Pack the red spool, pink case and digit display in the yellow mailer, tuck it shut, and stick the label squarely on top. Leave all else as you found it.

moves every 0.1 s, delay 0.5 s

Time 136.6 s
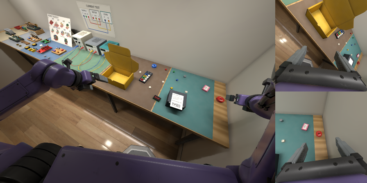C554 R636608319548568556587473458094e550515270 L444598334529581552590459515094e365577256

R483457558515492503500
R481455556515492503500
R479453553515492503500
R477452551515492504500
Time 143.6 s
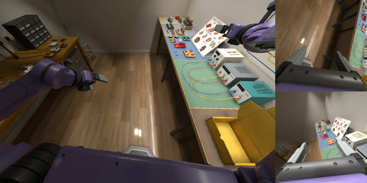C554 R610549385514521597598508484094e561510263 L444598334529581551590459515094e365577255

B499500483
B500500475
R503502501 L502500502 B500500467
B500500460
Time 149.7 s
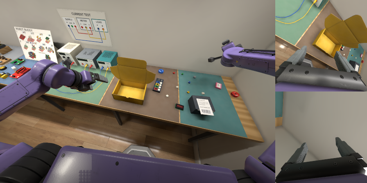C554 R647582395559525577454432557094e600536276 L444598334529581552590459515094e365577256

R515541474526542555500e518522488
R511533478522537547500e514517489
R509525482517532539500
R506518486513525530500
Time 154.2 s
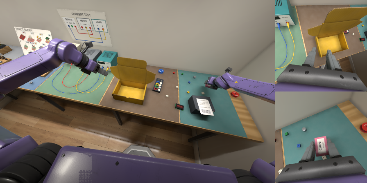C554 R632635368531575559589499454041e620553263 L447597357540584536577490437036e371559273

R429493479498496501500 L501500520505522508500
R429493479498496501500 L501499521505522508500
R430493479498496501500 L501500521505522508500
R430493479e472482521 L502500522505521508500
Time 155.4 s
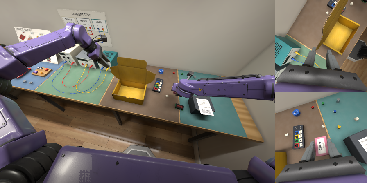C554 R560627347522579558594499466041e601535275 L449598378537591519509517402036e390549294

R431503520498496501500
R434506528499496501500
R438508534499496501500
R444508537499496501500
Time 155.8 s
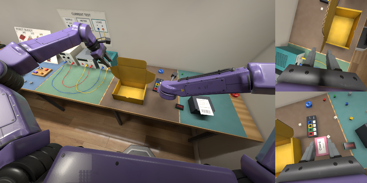C554 R539626344520579557595499469041e590534282 L450600382533593516487522403036e394549298

R451508537499496502500
R463506530
R475504522
R487502513
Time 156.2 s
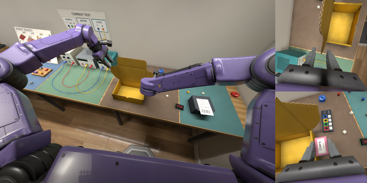C554 R516627349517581556596499473041e573538291 L450602382532593515478523405036e396549299

R495500507501499500500
hold
hold
hold
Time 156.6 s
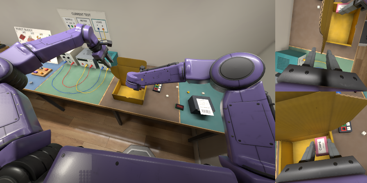C554 R499630360514582555597499477041e559546297 L450603382532593515478523405036e396549299

R501500500
hold
R501501500
R501506500
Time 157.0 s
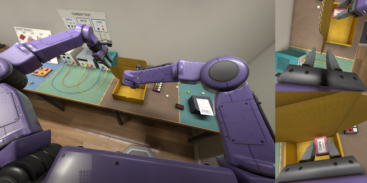C554 R495630364513582556597500478041e555548298 L450602382532593515478523405036e395549299

R500514500e496506502
R500528501e493513504
R500539502
R501543501
R501540501
R501531500
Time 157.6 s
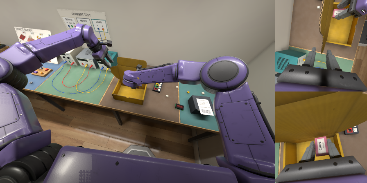C554 R496631364513582556597500478041e555549298 L450602382532593515479523405036e395549299

R500521500
R500512499
R500505500
hold
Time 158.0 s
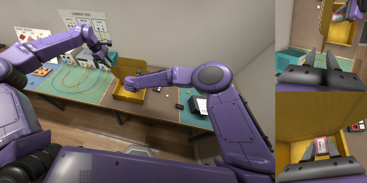C554 R496645364513582556597499478041e552556300 L450602382532593515479523405036e396549299

hold
L500500500
hold
R500501500499500500515
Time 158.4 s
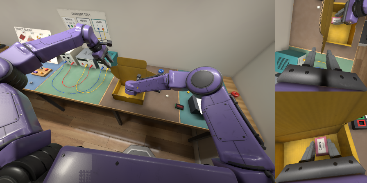C554 R496650365513582556597500478041e551559301 L450602382532593515479523405036e395549299

hold
R500500500
hold
R500496499
R500491499
R501480500
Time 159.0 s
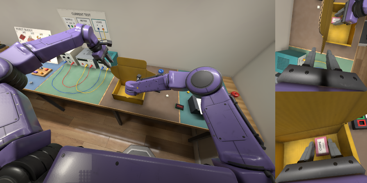C554 R496650365513582556597500478056e551560301 L450602382532593515479523405036e395549299

R501466500
R509455496
R520451489499502500500
R535457482498502501500
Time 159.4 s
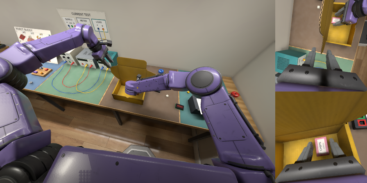C554 R496650364513582556597500478056e551560301 L450602382532593515479523405036e395549299

R547468476497503501500
R555482472496503501500e550473482
R559495470496503501500e550479480
R560503469496504500500
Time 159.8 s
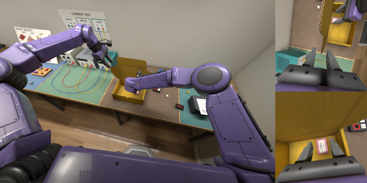C554 R496641364513582556597500478056e554554300 L450602382532593515479523405036e395549298

R560508469497504500500
R561509469497504500500
R561509469497503501500
R561509468496503501500
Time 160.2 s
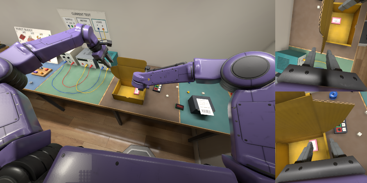C554 R510629357513583554597500475056e568543295 L450602382532593515479523405036e395549299

R561509468496503501500
R561509468496504500500
R561509469497504500500
R558509470497503500500
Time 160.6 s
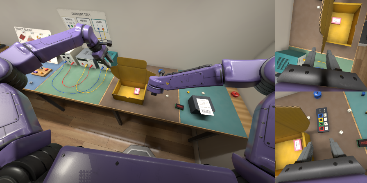C554 R529630348515585550596500472056e584538288 L450602382532593515479523405036e395549299

R555508471497503501500e538508454
R546507476e529508460
R533506482498502500500e521507470
R521504488
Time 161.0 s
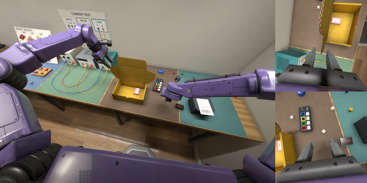C554 R549633338515587547595500469056e601539277 L450602382532593515478523405036e395549299

hold
hold
hold
hold
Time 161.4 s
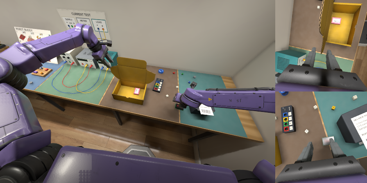C554 R567636328516589544594500466056e615541262 L450602382532593515478523405036e395549299

R501504501500500500530
R501510503
R501520505
R502529508
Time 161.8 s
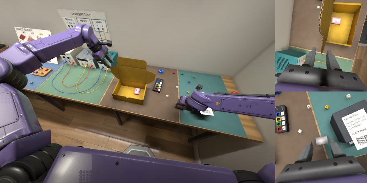C554 R573637325516589543594500465056e618543257 L450602382532593515479523405036e395549299

R502535509
R503535509
R502528506
R502519504
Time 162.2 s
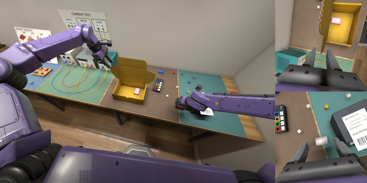C554 R573639326517589543594500465086e618544259 L450602382532593515479523405036e395549299

R501510502
hold
hold
hold
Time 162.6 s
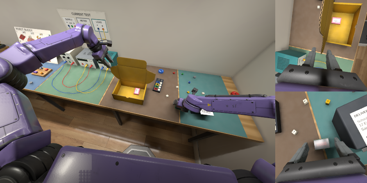C554 R574649329517589542594499465086e617547265 L450602382532593515479523405036e395549299

R500500500500500500465
hold
hold
hold
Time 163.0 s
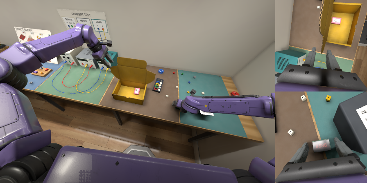C554 R574653330516589543594500465086e616550268 L450602382532593515479523405036e395549299

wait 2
R500500500500500500495
hold
R500499500
R500494500
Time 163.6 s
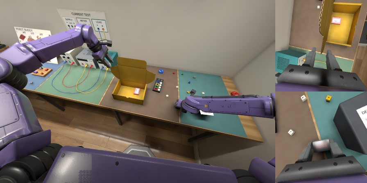C554 R574653330516589543594500465054e616550268 L450602382532593515479523405036e395549299

R499486501
R493473502
R484463504499499500500
R468462508
R453467512498498500500
R441476515
R435482516499497501500
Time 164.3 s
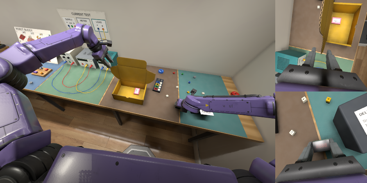C554 R573649330516589543594500465054e616548266 L450602382532593515479523405036e395549299

R433485516499497501500
R433486516499497501500e453492534
R433486516499497501500e450494532
R433486516499497501500
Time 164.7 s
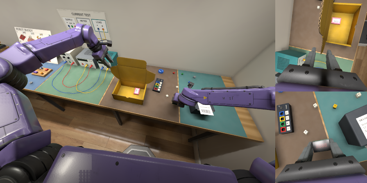C554 R563639333516589542594499466054e612543268 L450602382532593515478523405036e395549299

R432488516498497501500
R432491516498496502500
R433494516
R433496516499497501500
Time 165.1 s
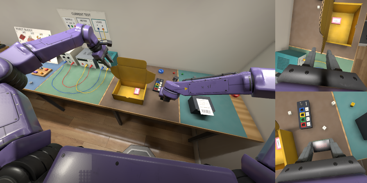C554 R541633338515590541595499469054e598539280 L450602382532593515479523405036e395549299

R433499517499497501500
R434502517499497501500
R437504516499497501500
R444505514500497501500
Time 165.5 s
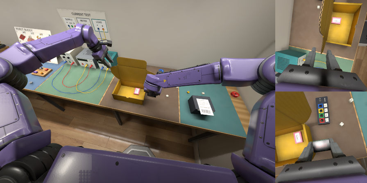C554 R516630344512591539596499472054e577540292 L450602382532593515479523405036e395549299

R457505511
R471504508
R484502505
R494501503
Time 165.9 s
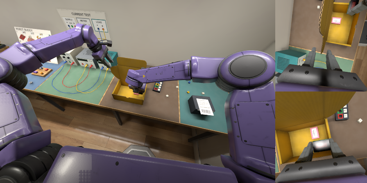C554 R497630349511592538597499475054e563544296 L450602382532593515479523405036e395549299

hold
hold
hold
hold
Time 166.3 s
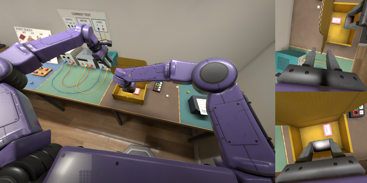C554 R483631352510592538597499477054e549550298 L450602382532593515479523405036e396549299

hold
hold
R501499501
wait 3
R501506500
R501514500
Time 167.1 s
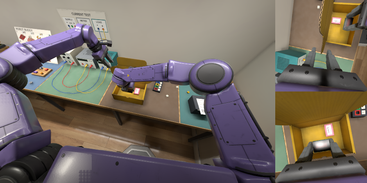C554 R482632353509592538597500477054e548551298 L450602382532593515479523405036e395549299

R501529499
R500540500500499500500
R500544499e492522505
R500541499
R500531499
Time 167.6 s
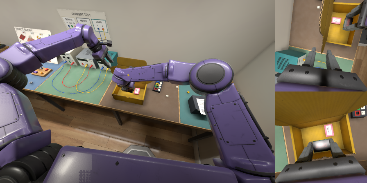C554 R482632353509592538597500477054e548551298 L450602382532593515479523405036e395549299

R500521499
R500512500
hold
hold
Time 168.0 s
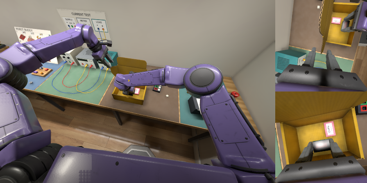C554 R482645353509592538597499478054e545558300 L450602382532593515479523405036e395549299

hold
hold
hold
R500500499
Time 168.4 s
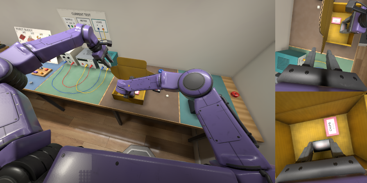C554 R482652353509592538597500478054e544561301 L450602382532593515479523405036e395549299

hold
hold
R500500499499500500520
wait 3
R500496500
R500490500
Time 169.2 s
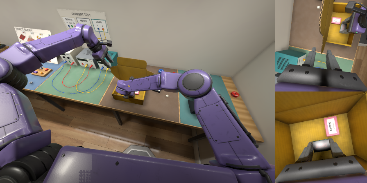C554 R482652353509592538598500478071e544562301 L450602382532593515479523405036e395549299

R502478500
R506463500501501500500
R519453500501503499500
R536452499501505499500
R552459499502506498500
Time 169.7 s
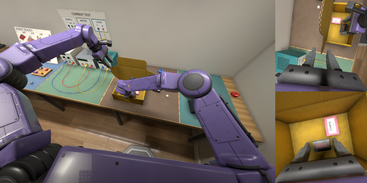C554 R482652352509592537597499478074e544562301 L450602382532593515479523405036e395549299

R563467499502508498500
R569473498502509498500e549469485
R572477498502509498500
R573480498502509498500
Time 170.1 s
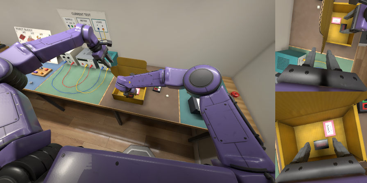C554 R484642352510592538597500477074e548555300 L450602382532593515479523405036e396549299

R574483498502509497500
R574487499502510497500
R575491500503510497500
R575496500503510497500
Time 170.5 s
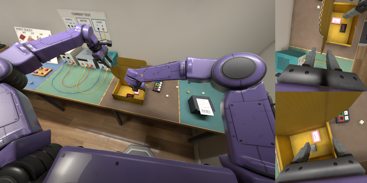C554 R505629352515591540595499468074e567542295 L450602382532593515478523405036e395549299

R575499500502509497500
R574502500502509497500
R574505501502509498500
R573507501502509498500e532503476
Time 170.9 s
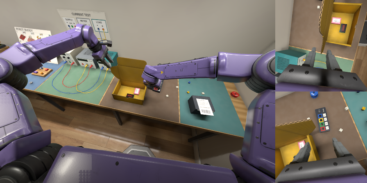C554 R526624352520589540592498460074e579537290 L450603382532593515479523405036e395550299

R573507501503509498500
R573507501503509497500
R573507501503509497500
R573507501502509497500
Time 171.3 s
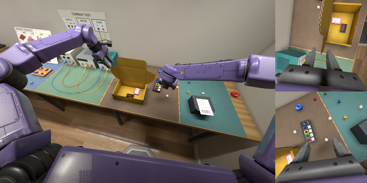C554 R550623352526587541587497450074e593536282 L450603382532593515479523405036e395550299

R573507501502509497500
R573507501502509498500
R573507500503509498500
R572507501503509498500
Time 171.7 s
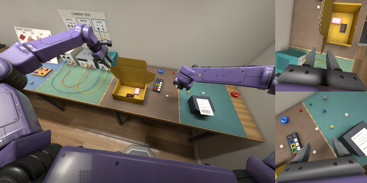C554 R574625353532586540581497442074e604537274 L450602382532593515479523405036e395549299

R572507500503509497500
R572507501503509497500
R573507501503509497500
R572507501503509497500
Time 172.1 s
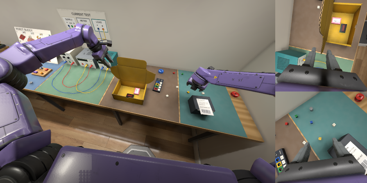C554 R599627353538584539575496434074e612541267 L450602382532593515479523405036e395549299

R573507500503509497500
R572507500502509498500
R572506501503508498500
R572506501503508498500
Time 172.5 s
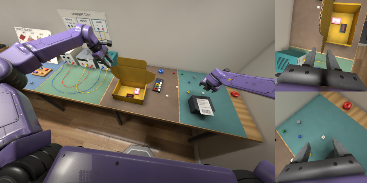C554 R623629354544582537568497427074e618546261 L450602382532593515479523405036e395549299

R572506501503508497500
R570506501503509497500
R566506501503508498500
R556505501502507498500
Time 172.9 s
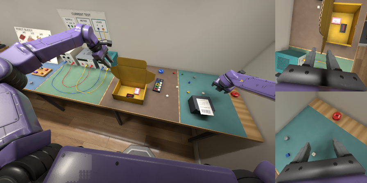C554 R647632354550579535560497420074e621552259 L450602382532593515479523405036e395549299

R541503501502505498500
R525502502
R512500502
R504500501
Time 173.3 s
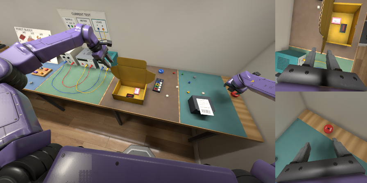C554 R671634354555577532552498415074e622558262 L450602382532593515479523405036e395549299

hold
hold
R501504501500500500503
R503510501
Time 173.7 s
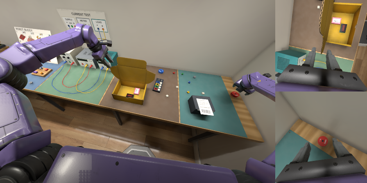C554 R686636354558576530546499411074e621564267 L450602382532593515479523405036e395549298

R506520503
R510529504
R512534505
R511534505
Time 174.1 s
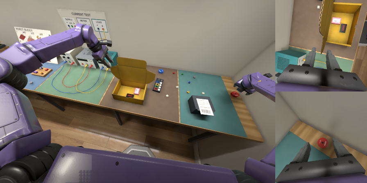C554 R688636355559575530546499411074e621565268 L450602382532593515479523405036e395549299

R509527503
R506519502
R503510501
hold
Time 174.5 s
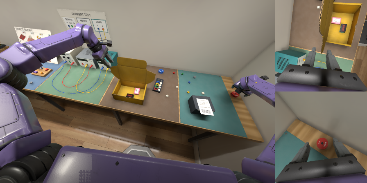C554 R690642356559575530546499411077e619569271 L450602382532593515479523405036e395549299

hold
hold
R500500500500500500468
hold
